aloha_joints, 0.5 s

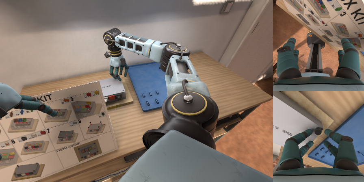R joints 74 72 -70 75 -96 98 -83, 468 -508 99, -8 1 -100, -8 -100 0, 29, tips 19 -23 131, 19 23 131, -19 23 131, -19 -23 131. L joints 115 7 -89 84 -66 96 -11, 409 -53 266, 0 0 -100, 0 -100 0, 112, tips 19 66 131, 19 -66 131, -19 -66 131, -19 66 131. Torso joints 691. Base. Head -59 45. Camera 96 -72 543, 36 -60 -71, -86 -51 0
[1.999, 0.114, -1.557, 1.459, -1.154, 1.676, -0.201, 1.00, 0.019, 0.066, 0.131, 0.019, -0.066, 0.131, -0.019, -0.066, 0.131, -0.019, 0.066, 0.131, 1.287, 1.257, -1.219, 1.304, -1.668, 1.704, -1.457, 0.26, 0.019, -0.023, 0.131, 0.019, 0.023, 0.131, -0.019, 0.023, 0.131, -0.019, -0.023, 0.131, 0.691, 0.000, 0.000, 0.000, -1.031, 0.786]

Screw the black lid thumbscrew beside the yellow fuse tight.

[2.000, 0.114, -1.557, 1.459, -1.154, 1.676, -0.200, 1.00, 0.019, 0.066, 0.131, 0.019, -0.066, 0.131, -0.019, -0.066, 0.131, -0.019, 0.066, 0.131, 1.293, 1.259, -1.226, 1.310, -1.751, 1.651, -2.739, 0.19, 0.019, -0.017, 0.129, 0.019, 0.016, 0.129, -0.019, 0.016, 0.129, -0.019, -0.016, 0.129, 0.691, 0.000, 0.000, 0.000, -1.031, 0.786]
